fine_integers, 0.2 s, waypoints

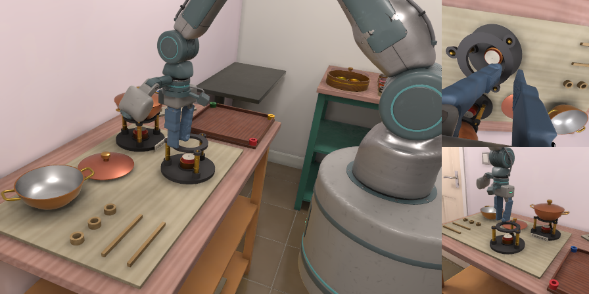R 544 66 122, 0 3 -100, -2 100 3, 27. Camera 11 726 550, 45 -77 -46, -84 -54 8
54413,6600,12187,-313,31376,439,2703

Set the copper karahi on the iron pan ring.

57093,9093,13175,-1027,31383,1644,2702
